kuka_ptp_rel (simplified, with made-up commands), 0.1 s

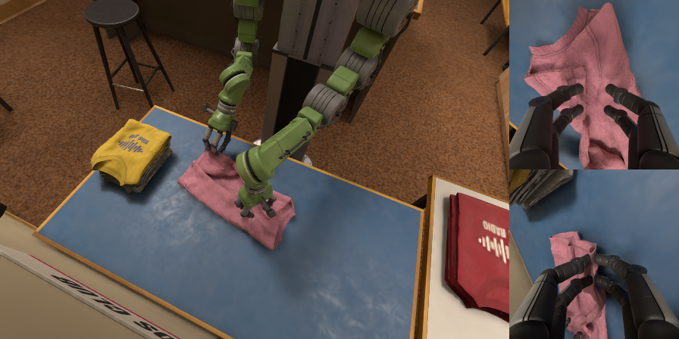R joints -17 -38 34 118 133 105 -8, 411 -156 880, 50 -9 -86, -85 15 -51, 0, tips 18 -8 145, 18 7 144, -18 7 144, -18 -9 144. L joints -17 9 56 37 129 133 -70, 545 66 876, -6 4 -100, 80 -59 -7, 32, tips 19 24 147, 18 -24 147, -18 -24 147, -18 24 147. Torso joints 722. Base. Camera 861 155 1615, -50 -17 -85, -41 91 6

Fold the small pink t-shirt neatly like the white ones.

R: PTP_REL {A1 -0.02, A2 -0.05, A3 0.00, A4 0.05, A5 -0.01, A6 -0.01, A7 0.03}
L: PTP_REL {A1 -0.43, A2 0.47, A3 -0.33, A4 0.28, A5 1.47, A6 -1.16, A7 -1.51}
L: GRIP(37.3)
